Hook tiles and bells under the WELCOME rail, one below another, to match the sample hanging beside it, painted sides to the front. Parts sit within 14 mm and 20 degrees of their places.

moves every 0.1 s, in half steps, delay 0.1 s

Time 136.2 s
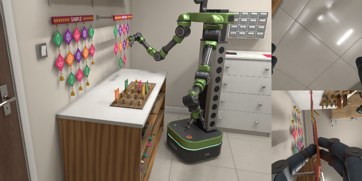C519 R480587877485524404599503485000t500492646i512509647m488508648e565620885 L607700623500600500593500537126t500575645i512426647m488426647e630625691

R505504515t500496499i500504499m500504499
R509510532t500491499i500507499m500508499
R516516555t500486500i500513500m500514500
R528522569t500488500i500510500m500511500
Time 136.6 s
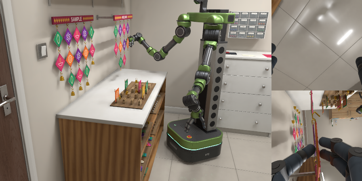C519 R481588880485524404599503485011t500486645i512514646m488514647e565619886 L607700623500600500593500537126t500575645i512426647m488426647e630625691

R556524555
R586522529
R610524489504500499500
R616526457507500499500
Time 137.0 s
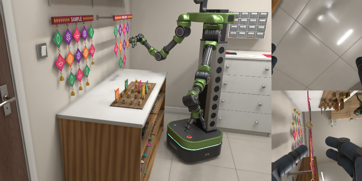C519 R490592889485524404599503485029t500476645i512523646m488523647e573623888 L607699623500600500593500537126t500575645i512426647m488426647e630625691

R605534425513500497500
R583538404516500497500
R547536383517500496500
R516530369517500496500
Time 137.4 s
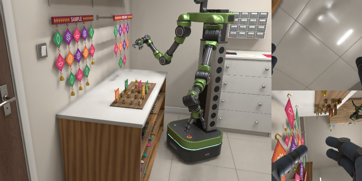C519 R507598876484531406599502484030t500476645i512523646m488523647e583634877 L607700623500600500593500537126t500575645i512426647m488426647e630625691

R493524363517502496500
R483520361517502496500
R479518362519502497500
R479518362519502497500
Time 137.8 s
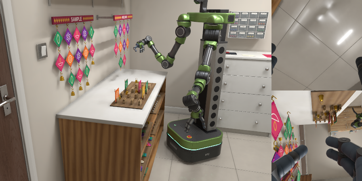C519 R505603854484541410599501483030t500476645i512523646m488523647e585638865 L607700623500600500593500537126t500575645i512426647m488426647e630625691

R479518362519502497500
R479518362517502496500
R477518364517502496500
R477518364517502496500
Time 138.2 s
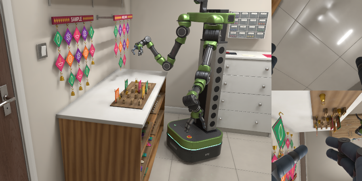C519 R501606831485551415598501483030t500476645i512523646m488523647e584639855 L607700623500600500593500537126t500575645i512426647m488426647e630625691

R477520364517502496500
R479518362517502498500
R479518362517502498500
R479518362517502498500
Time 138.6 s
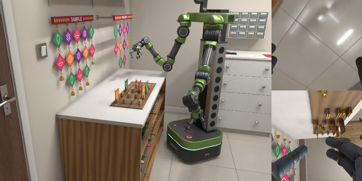C519 R497610808485560421598500482030t500476645i512523646m488523647e582639846 L607700623500600500593500537126t500575645i512426647m488426647e630625691

R477520364517504496500
R477520364517504496500
R476518362517504496500
R477518361519502497500
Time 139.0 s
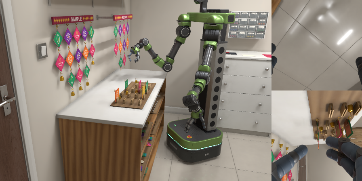C519 R493614785486568428598500480030t500476645i512523646m488523647e577636835 L607700623500600500593500537126t500575645i512426647m488426647e630625691

R479518362519502497500
R477518364517502498500
R477518364516502497500
R477518364516502497500
